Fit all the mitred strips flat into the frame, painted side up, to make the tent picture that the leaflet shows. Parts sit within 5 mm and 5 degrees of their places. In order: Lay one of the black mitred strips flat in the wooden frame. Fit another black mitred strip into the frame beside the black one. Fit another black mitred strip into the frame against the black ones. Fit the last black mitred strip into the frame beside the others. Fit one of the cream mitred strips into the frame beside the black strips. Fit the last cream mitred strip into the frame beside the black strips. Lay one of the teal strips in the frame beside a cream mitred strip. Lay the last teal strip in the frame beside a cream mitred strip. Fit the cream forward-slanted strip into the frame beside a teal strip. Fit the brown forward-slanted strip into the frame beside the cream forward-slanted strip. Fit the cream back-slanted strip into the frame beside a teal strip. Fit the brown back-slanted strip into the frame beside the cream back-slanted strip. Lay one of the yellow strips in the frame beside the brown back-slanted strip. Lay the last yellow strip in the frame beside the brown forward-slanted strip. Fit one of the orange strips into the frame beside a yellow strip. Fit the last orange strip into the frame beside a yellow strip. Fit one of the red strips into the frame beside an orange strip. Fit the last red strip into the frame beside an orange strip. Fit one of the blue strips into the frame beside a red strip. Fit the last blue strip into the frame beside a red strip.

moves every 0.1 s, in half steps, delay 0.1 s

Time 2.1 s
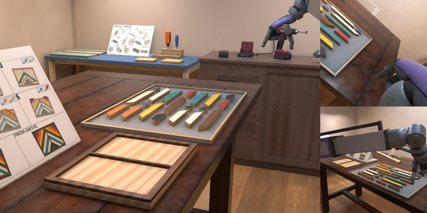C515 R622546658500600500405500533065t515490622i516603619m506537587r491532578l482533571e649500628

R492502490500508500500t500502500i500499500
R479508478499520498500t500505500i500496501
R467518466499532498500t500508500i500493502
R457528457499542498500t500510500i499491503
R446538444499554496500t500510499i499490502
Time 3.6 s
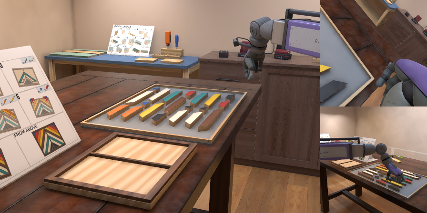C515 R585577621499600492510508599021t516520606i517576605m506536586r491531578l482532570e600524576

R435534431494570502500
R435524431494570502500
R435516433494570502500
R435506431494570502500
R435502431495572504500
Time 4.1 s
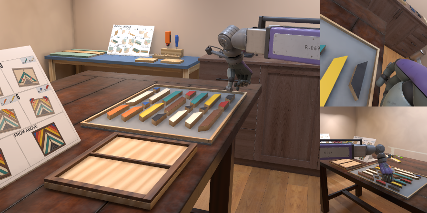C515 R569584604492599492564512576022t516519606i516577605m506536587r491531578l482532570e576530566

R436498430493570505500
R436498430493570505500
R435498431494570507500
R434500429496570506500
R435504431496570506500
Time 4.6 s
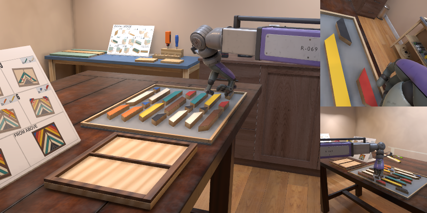C515 R554584589485599497594516531022t516519606i516577605m506536587r491531578l482532570e555530561

R435508431496570506500
R442514439496562506500
R452518448496552506500
R466520462495538504500
R474516472497528503500
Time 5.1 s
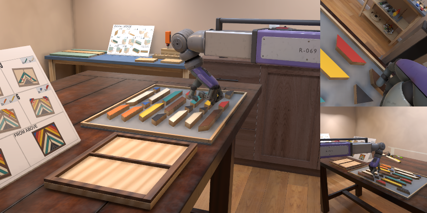C515 R538587572481598507595520474022t516519606i516577605m506536587r491531578l482532570e541532558

R486510486497516503500
hold
hold
R502498499
hold
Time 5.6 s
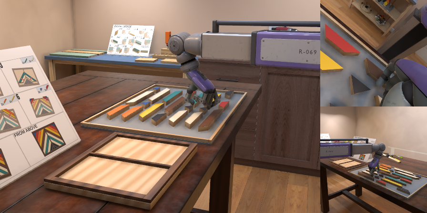C515 R535589570481598507591521465022t516519606i516577605m506536587r491531578l482532570e538533558

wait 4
R508504516t500503499i500496500
R516512530t501504498i501495500
R517518532t501504498i501495500
R512520525t501504499i501495500
R508514516t500505500i500495500
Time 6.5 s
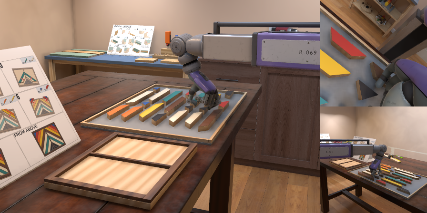C515 R537591574481598507591521465017t517523604i517573605m506536587r491531578l482532570e540535561

R505510509t500504500i500495500
Rt500503500i500495500
Ri501495499
Rt501502500i501495499
Rt500503500i501495499
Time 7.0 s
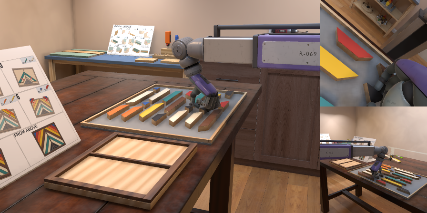C515 R538594576481598507591521465009t517528604i518567605m506536587r491531578l482532570e541537563

Rt500499500i500499500
R502498499t500502499i500497499m500500498r500500499l501500499
R502492499t501506497i501494497m500498496r500499496l501499496
R502482499t501508497i502493496m500498496l502499496
R500472500i501493496m500498496r500499496l502499496
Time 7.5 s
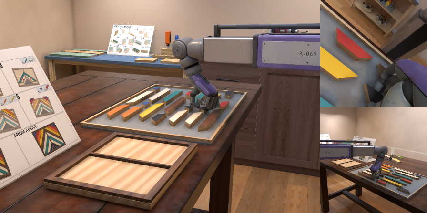C515 R538594576481598507591521465007t517528604i518563605m506536586r491531578l482532570e541537563

R501468497500498500500t500509496i501491496m500498496r500499496l502500496
R498466484500490500500m500498496r500499496l501499496
R493466464500480500500m500499496r500499496l501499496
R488470440501466502500m500499496r500499496l500499496
R482478421501454502500m500499496r500499496
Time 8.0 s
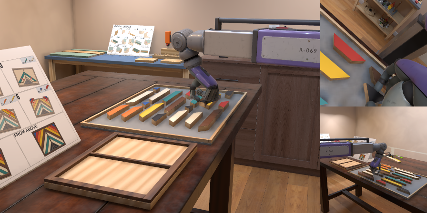C515 R537586573480598506593521471003t518529605i518563604m507532579r492529572l483530562e540531559

R478488399501442502500m500499496r500499496l500500498
R471494382501434502500t500509494m500499496r500499496l501501498
R470496372499426503500
R470496372499426503500m500500497r500500497l500501498
R470498374499426503500
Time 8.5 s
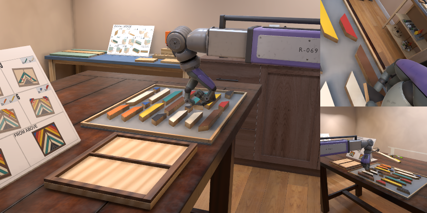C515 R530583547478598496595522521002t518530605i518563604m507531573r492528567l484531558e539528529

R470500372497426503500
R469500370497426503500m500501498r500501498
R469498370497426503500
R468498373497426503500
R468498373494426502500
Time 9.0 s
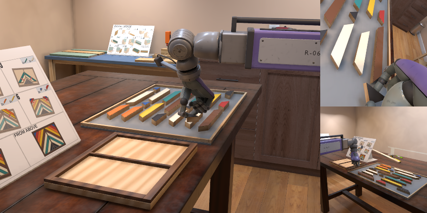C515 R522583514484597483563524574003t518530605i518563604m507532570r492529565l483531556e541528496

R467498371494426502500
R465500372494426502500
R465502372494426502500
R466506374496428501500
R472510389496436501500
